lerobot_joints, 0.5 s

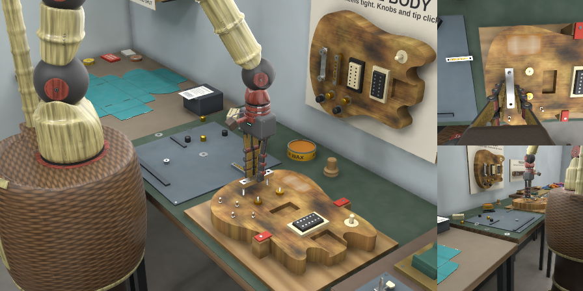R joints 22 9 40 102 -1 29 -31, 467 -179 933, -1 0 -100, 16 -99 0, 19. Torso joints 288. Base. Camera -166 -1270 1695, 38 79 -47, 90 -44 -2
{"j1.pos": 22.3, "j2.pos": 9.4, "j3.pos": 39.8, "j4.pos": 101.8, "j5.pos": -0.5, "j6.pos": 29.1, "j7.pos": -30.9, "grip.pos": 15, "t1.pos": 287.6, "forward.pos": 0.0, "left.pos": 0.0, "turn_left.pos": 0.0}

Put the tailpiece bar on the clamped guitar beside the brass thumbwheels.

{"j1.pos": 22.3, "j2.pos": 9.7, "j3.pos": 40.4, "j4.pos": 101.9, "j5.pos": -0.1, "j6.pos": 27.8, "j7.pos": -31.3, "grip.pos": 0, "t1.pos": 287.6, "forward.pos": 0.0, "left.pos": -0.1, "turn_left.pos": 0.0}
